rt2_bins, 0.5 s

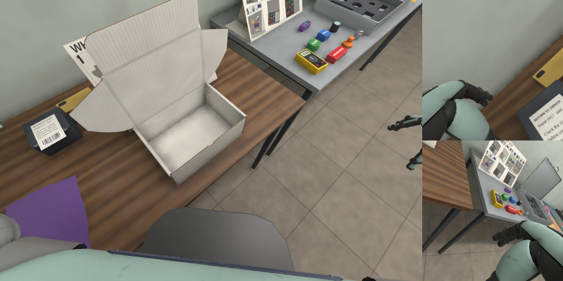R 355 -406 190, 0 0 -100, 100 0 0, 81, tips 13 -10 103, 18 89 104, 3 90 105. L 357 624 173, 0 -1 -100, -61 -79 1, 81, tips 12 11 103, 18 -89 104, 3 -89 105. Base. Head 6 54. Camera 129 8 565, 47 6 -88, 10 -100 -1

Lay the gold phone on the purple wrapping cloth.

0 128 128 128 128 128 128 0 128 128 128 128 128 128 128 128 128 199 124 115 129 129 123 0 128 128 128 128 128 128 128 128 128 128 128 128 128 128
